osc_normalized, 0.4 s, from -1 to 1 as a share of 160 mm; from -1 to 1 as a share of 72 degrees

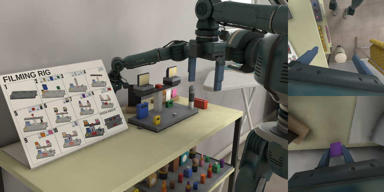R 468 -679 68, 18 -18 -97, 81 58 4, 37. L 416 -12 323, 0 0 -100, 0 100 0, 110. Base. Camera 973 662 534, -45 -85 -29, -89 46 1

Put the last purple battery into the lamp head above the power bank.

[-0.062, 0.069, 0.134, 0.073, -0.020, -0.222, 0.39, 0.000, 0.000, 0.000, 0.000, 0.000, 0.000, -1.00, 0.000, 0.000, 0.000]
